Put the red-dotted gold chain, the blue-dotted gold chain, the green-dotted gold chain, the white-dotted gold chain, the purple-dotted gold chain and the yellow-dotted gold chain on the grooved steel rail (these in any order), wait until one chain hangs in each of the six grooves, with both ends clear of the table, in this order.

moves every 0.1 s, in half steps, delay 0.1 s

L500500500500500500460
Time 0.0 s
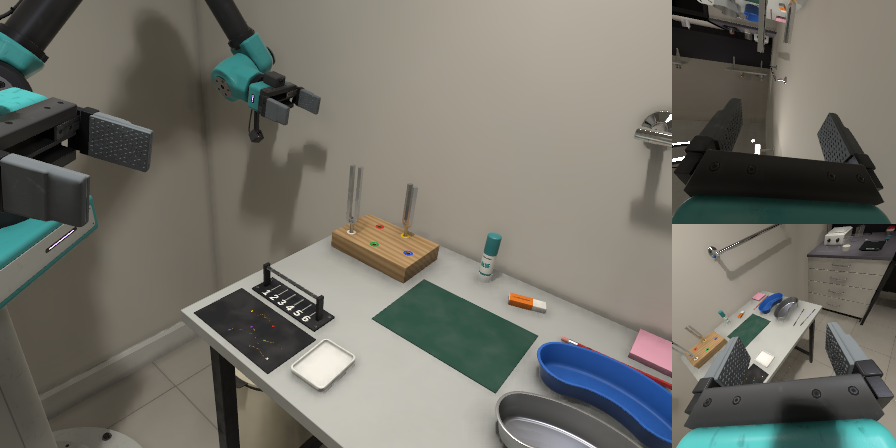C527 R463539336597524494493500400094 L491563488581518444557497582094

L499502494502500501460
L498502484506502502460
L499504473510504499460
L498506463514506500460
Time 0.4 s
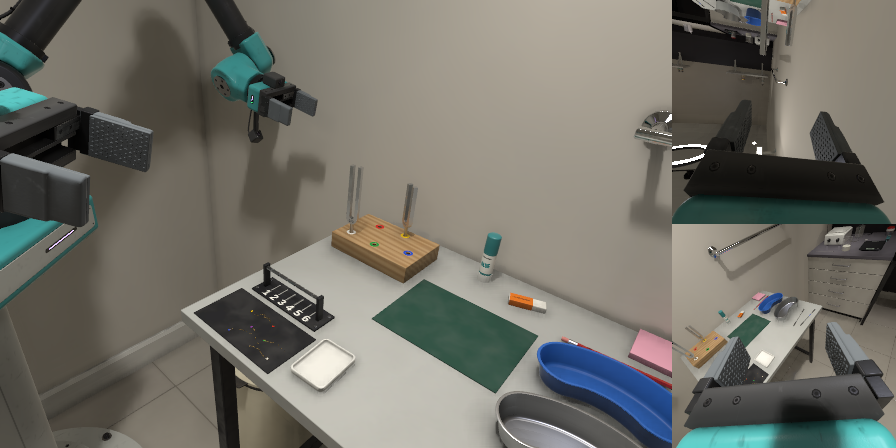C527 R463539336597524494493500400094 L491563484580520444558493581064

L496510452518506502460
L495510442522508503460
L495514435528512502460
L493516426533516500463
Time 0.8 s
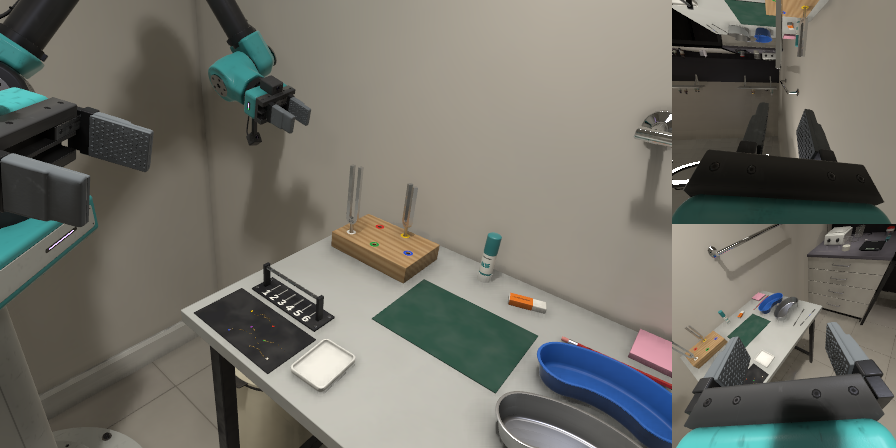C527 R463539336597524494493500400094 L490566472576531443563481575028

L493520416539520499500
L491522408546524499500
L492526404552528498500
L489526407553530496500
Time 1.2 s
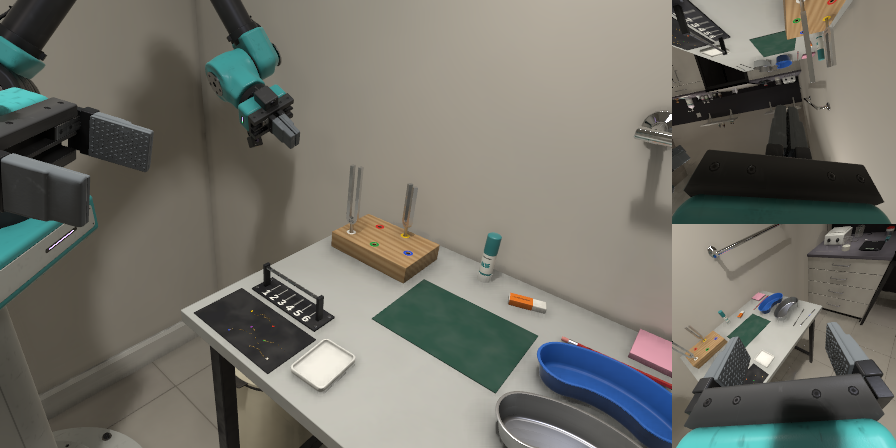C527 R463539336597524494493500400094 L489570453567550445574458552000

L490528410551532495500
L491528415551534495500
L492530418551534495500
L491528422551536495500
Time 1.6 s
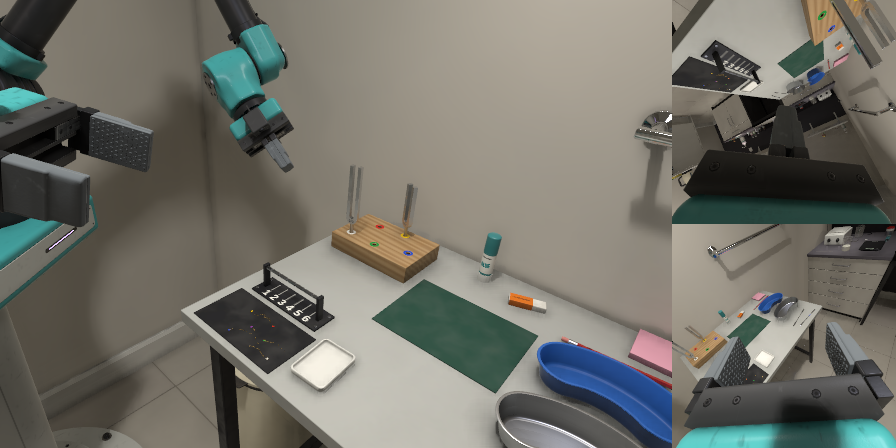C527 R463539336597524494493500400094 L487577434556568453581442513000

L493530423552536498500
L493532426552538498500
L493534431549538499500
L492534432548538500500
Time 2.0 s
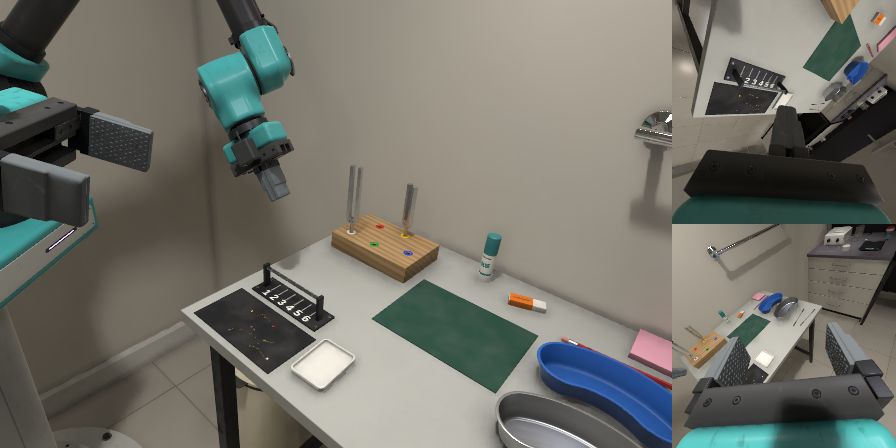C527 R463539336597524494493500400094 L486584418546583468577445468000

L492538432547540502500
L494540433548540503500
L494542433547538505500
L494546433546538506500
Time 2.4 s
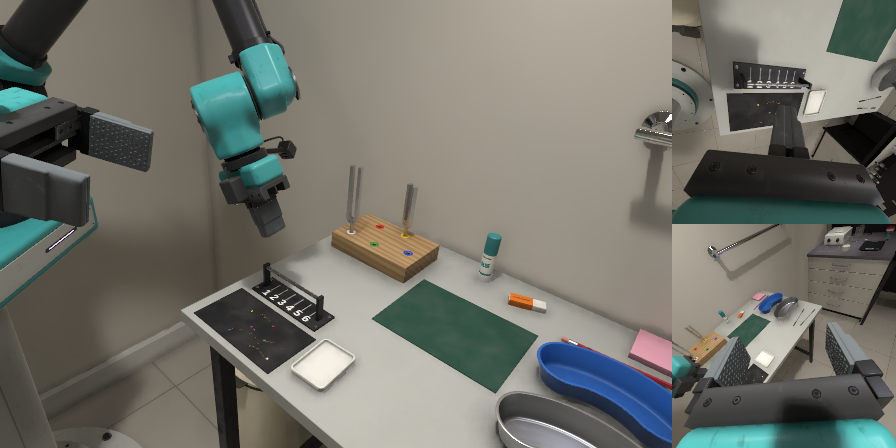C527 R463539336597524494493500400094 L485592403536592488563466430000

L494546441542536506500
L495546446536530507500
L496540455529524507500
L499534466520518506500
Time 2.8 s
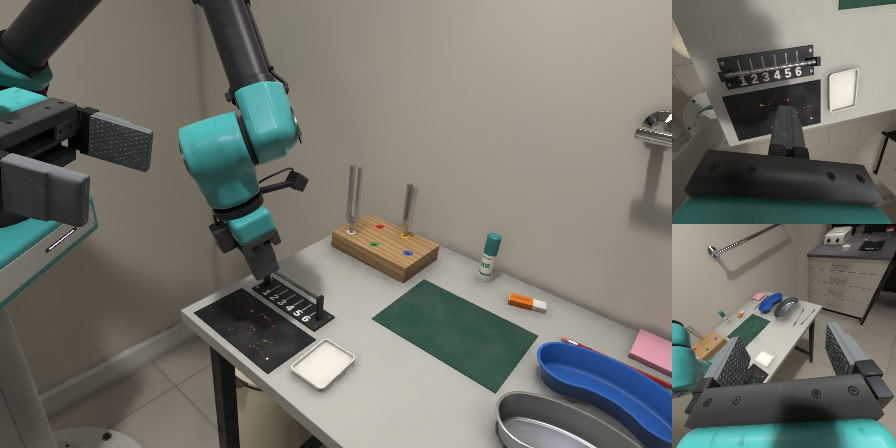C527 R463539336597524494493500400094 L484602391530595506545491411000

L498526474514512504500
L498522482511508502500
L499512487506504502500
hold
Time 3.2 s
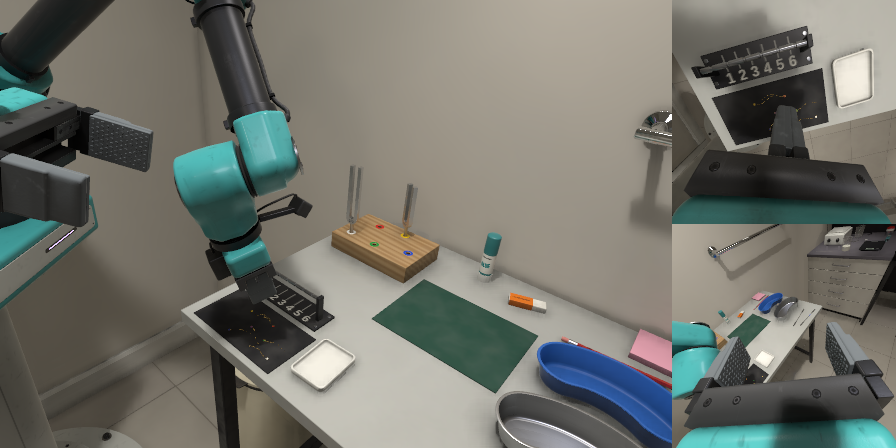C527 R463539336597524494493500400094 L484607386528595512539500408000

L500502500
hold
L500500500500500500510
L504504501500516500509
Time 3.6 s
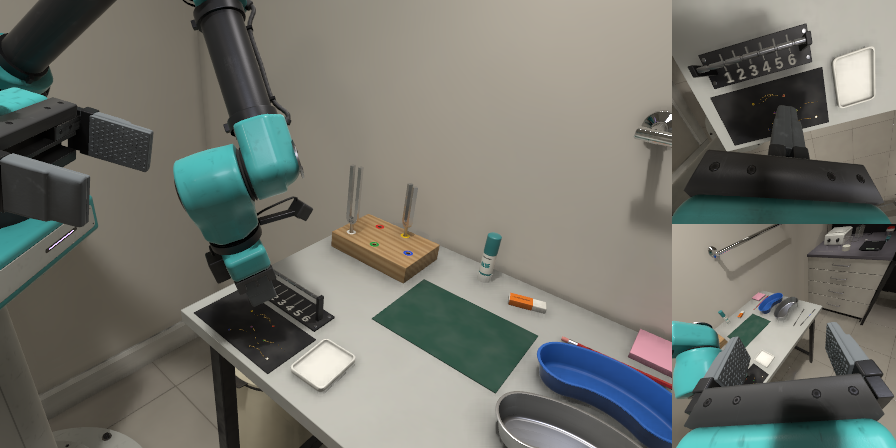C527 R463539336597524494493500400094 L483607386528595512539500408003

L512514503500538500500
L515520503500554500500
L514518500499562497500
L513518499499564497500
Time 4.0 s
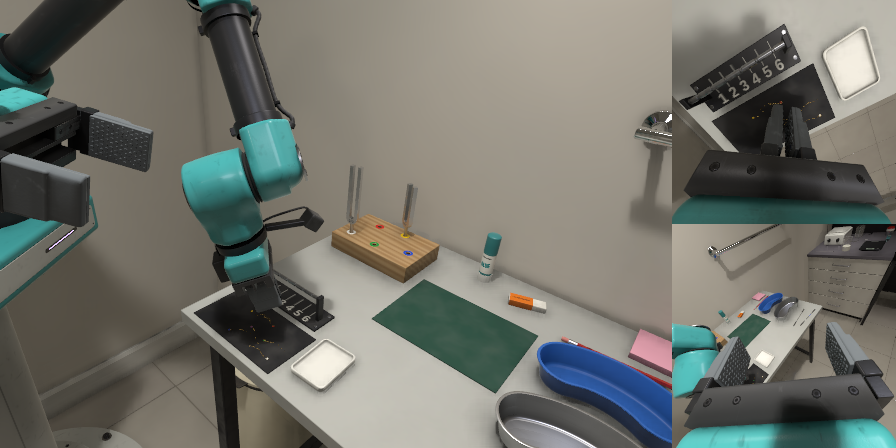C527 R463539336597524494493500400094 L486610387531595501504500400008

L511518498500564500500
L508518498500564500500
L507518500498564499500
L506520499498562499500
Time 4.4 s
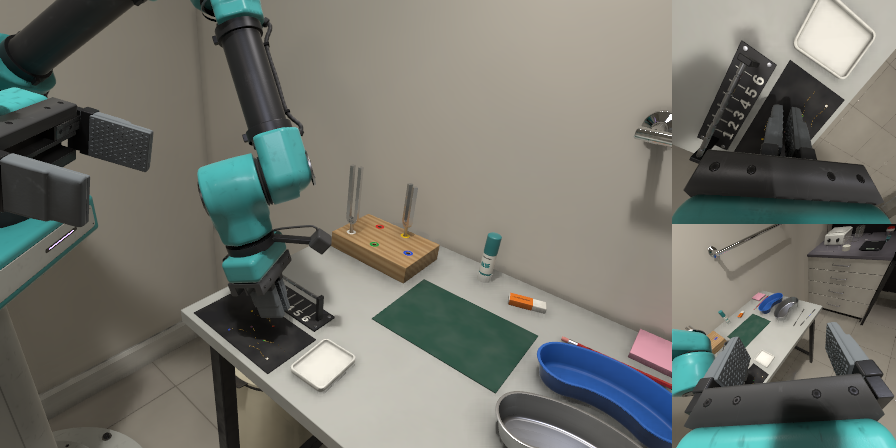C527 R463539336597524494493500400094 L488614386529595486456501410008

L506520499499554497500
L504516501499538497500
hold
hold
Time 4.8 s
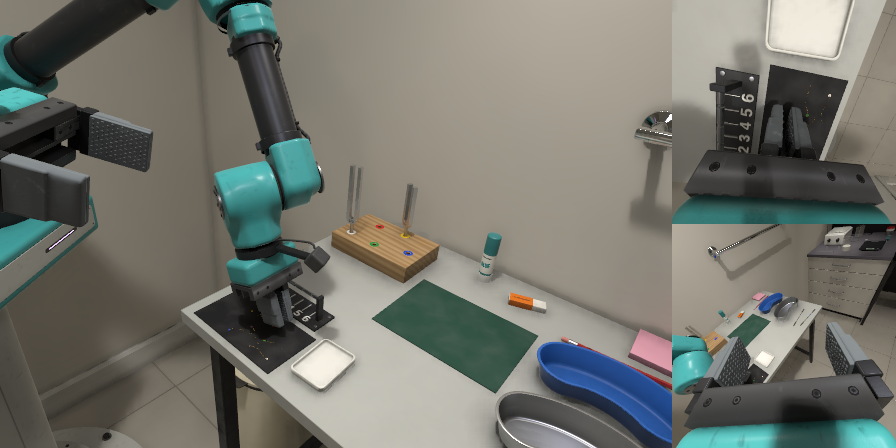C527 R463539336597524494493500400094 L489618387526594479433501426008

hold
hold
L500506500501500503500
L498510499
L498512499501500503500
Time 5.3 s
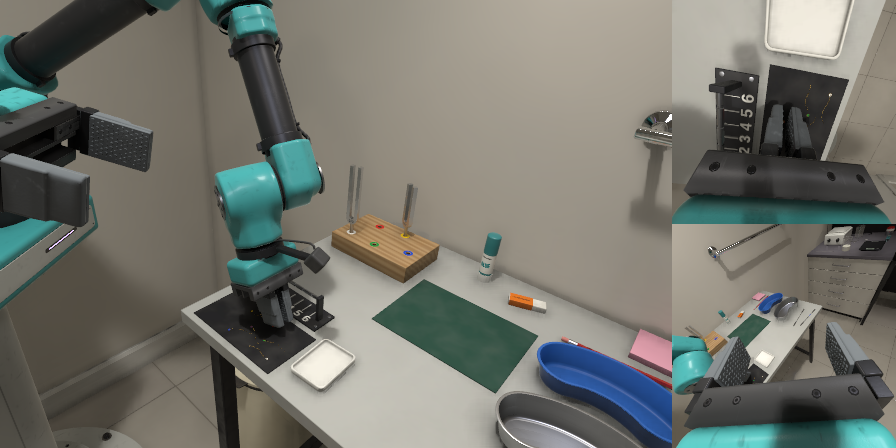C527 R463539336597524494493500400094 L489618386524595479433501426008

L501510498
L502506501
hold
hold
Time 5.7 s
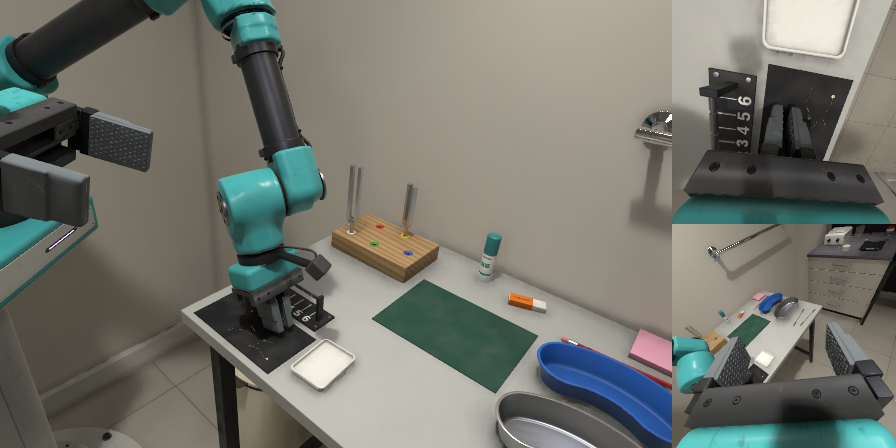C527 R463539336597524494493500400094 L489620386524595479433500426008

L500500500500500500497
hold
hold
hold
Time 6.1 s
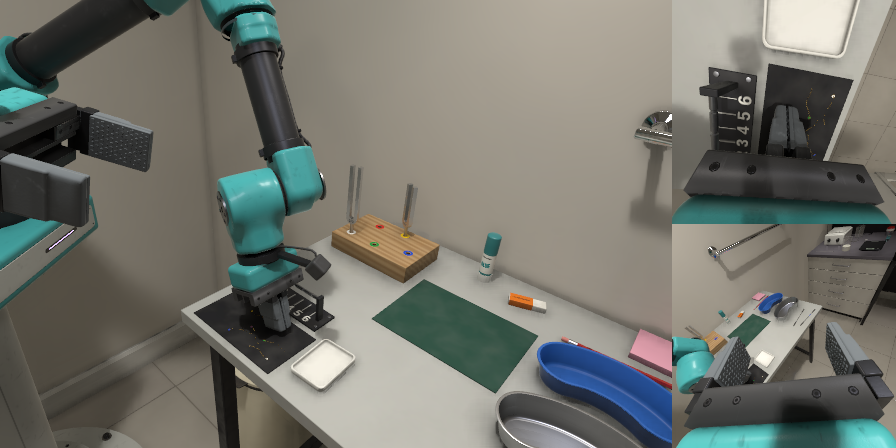C527 R463539336597524494493500400094 L489620386524595479433500426001

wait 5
L496488507500488500500
L493476514500476500500
L492470519501462498500
L493472522501450498500
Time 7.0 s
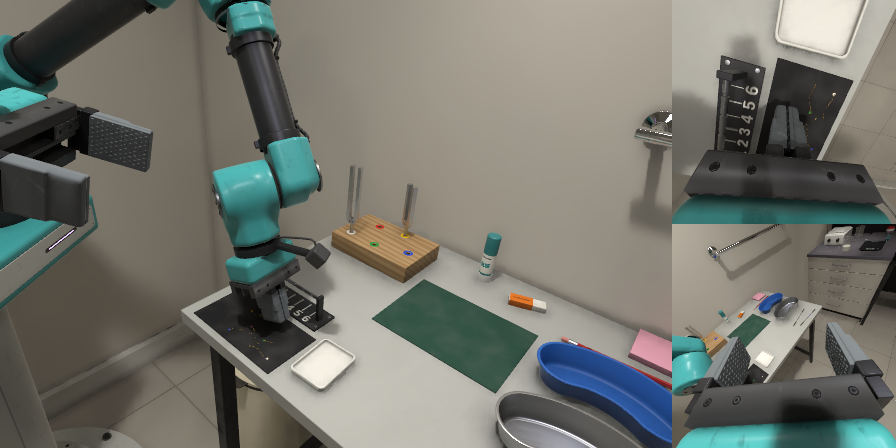C527 R463539336597524494493500400094 L488616389527595483447500415001

L493472524501442498500
L494474527501438498500
L496478528501438498500
L496480528501436498500
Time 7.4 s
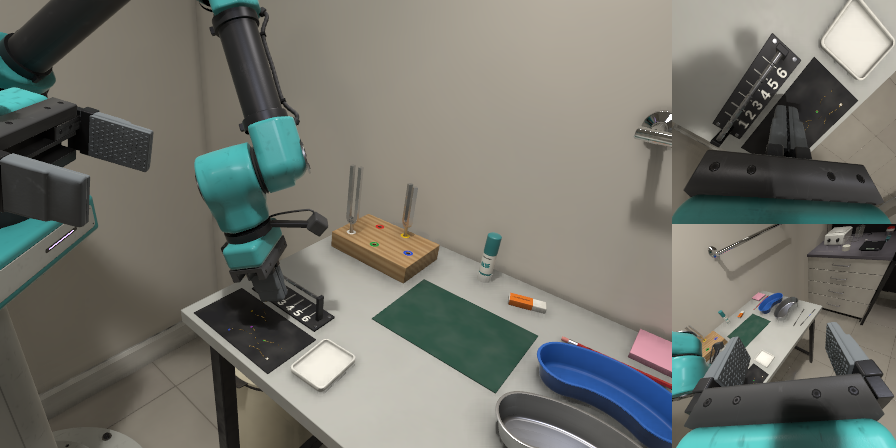C527 R463539336597524494493500400094 L487610395533594497489501401001

L496482531501436498500
L497486534501438498500
L499490538501438498500
L498494539501436498500
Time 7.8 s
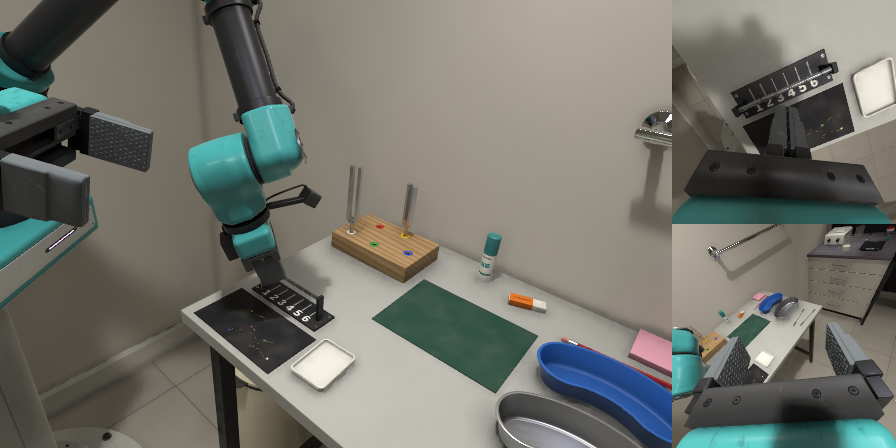C527 R463539336597524494493500400094 L486607402532594513535501406001

L499496542500438500500
L499498542500442500500
L500500536501456498500
L500502526501474498500
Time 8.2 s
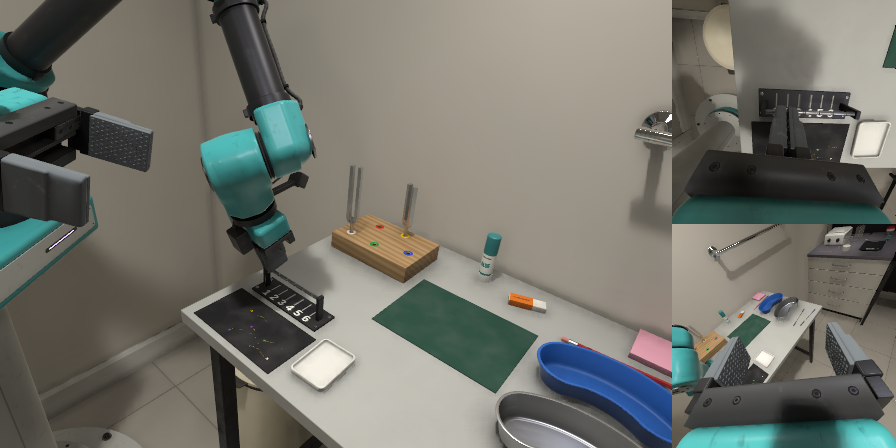C527 R463539336597524494493500400094 L485606411524594524571500429001

L499502516502488501500
hold
L500500500500500500500
hold
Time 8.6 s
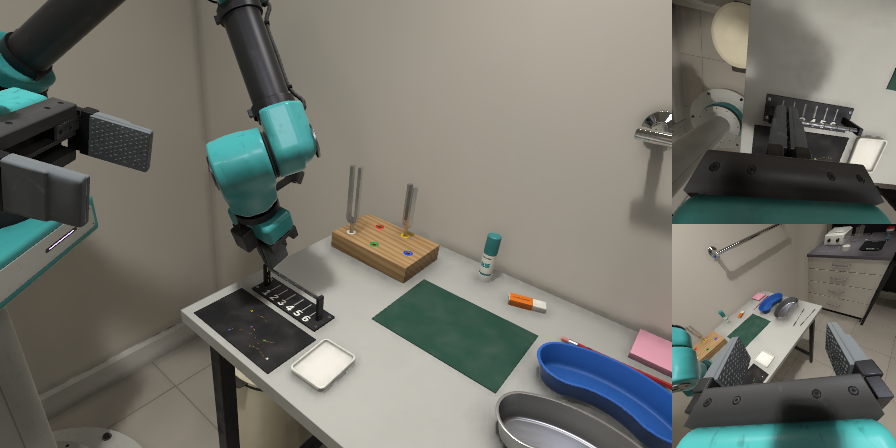C527 R463539336597524494493500400094 L485607413523594526575501433001

hold
hold
hold
hold
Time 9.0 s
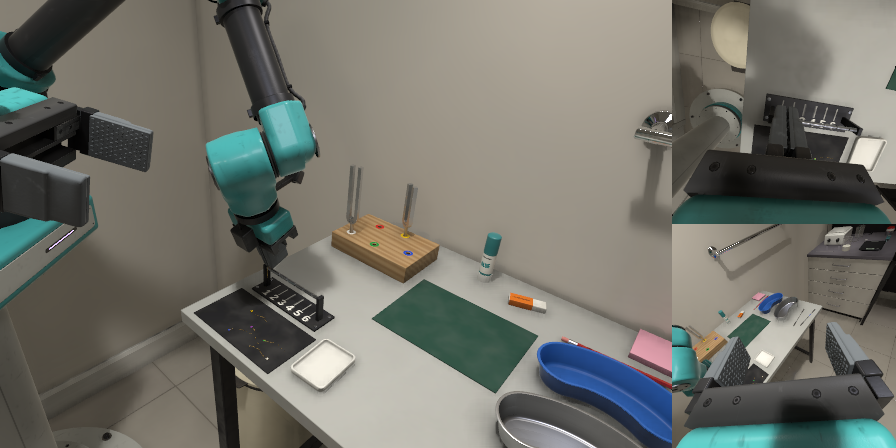C527 R463539336597524494493500400094 L485607413523594526574500433001

hold
hold
hold
hold
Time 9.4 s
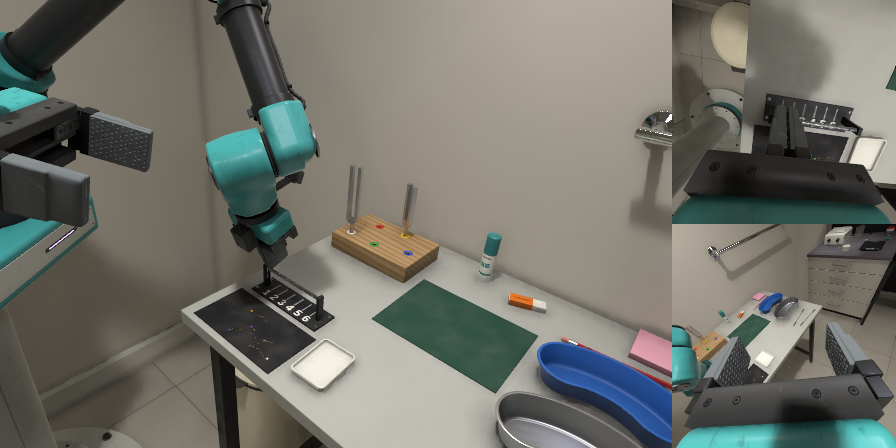C527 R463539336597524494493500400094 L485607413523594526574500433001

hold
hold
hold
hold
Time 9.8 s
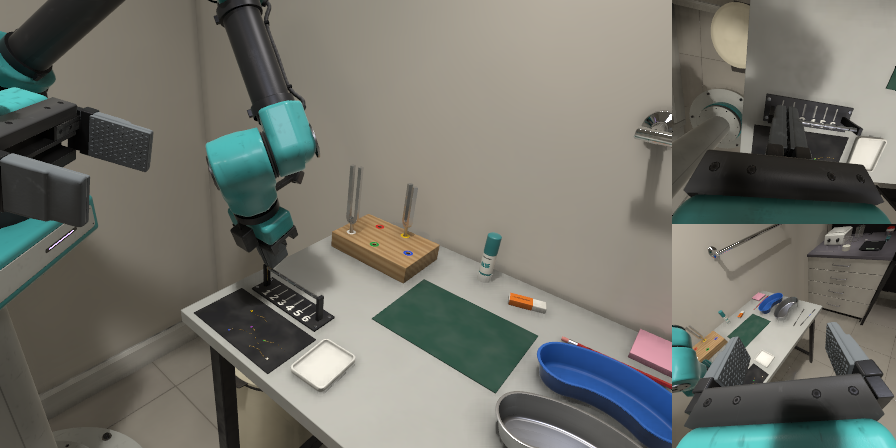C527 R463539336597524494493500400094 L485607413523594526574500433001

hold
L507500507
L514502512
L515504514
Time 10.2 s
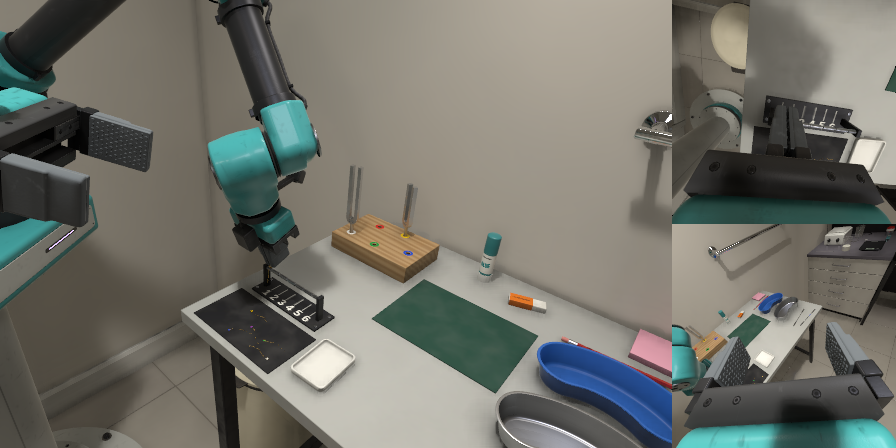C527 R463539336597524494493500400094 L487607414523594526574501433001

L515508514
L509512511498500499500
L504514505
L502510501
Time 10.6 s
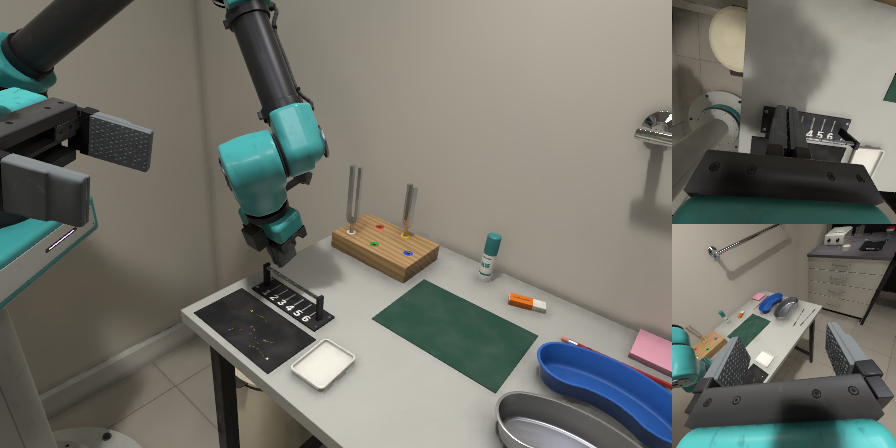C527 R463539336597524494493500400094 L489609416523594525574500433001

L500504500
hold
hold
hold
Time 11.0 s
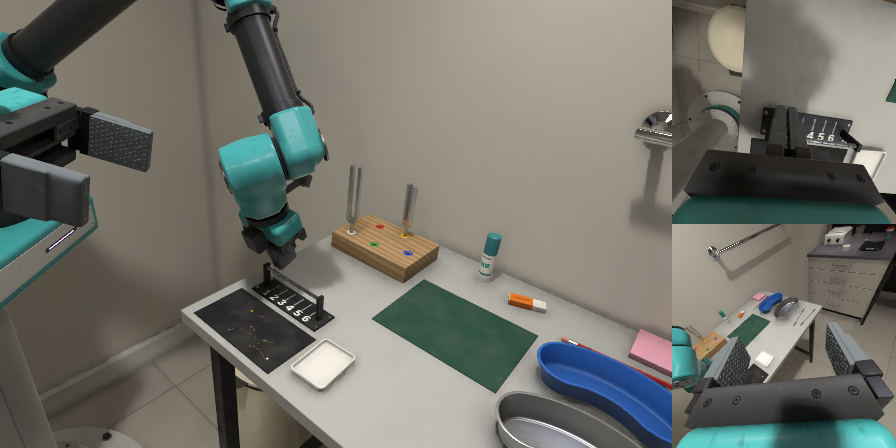C527 R463539336597524494493500400094 L489610416523594525574500433001

hold
hold
hold
hold
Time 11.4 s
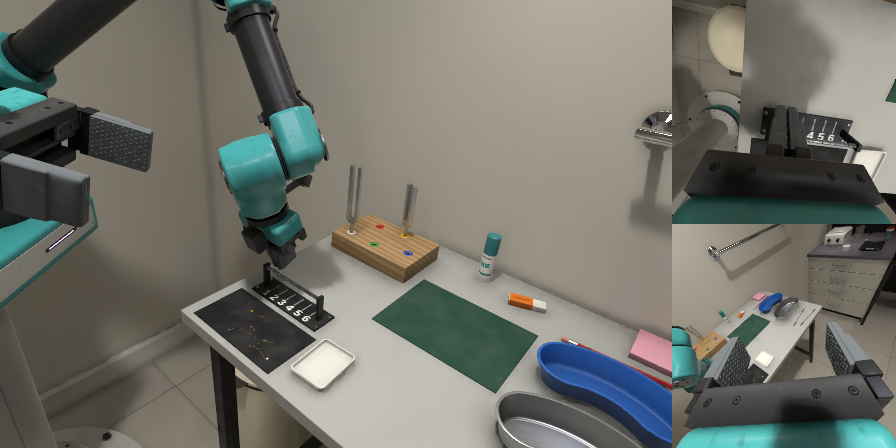C527 R463539336597524494493500400094 L489610416523594525574500433001

hold
hold
hold
L500500500501500498508
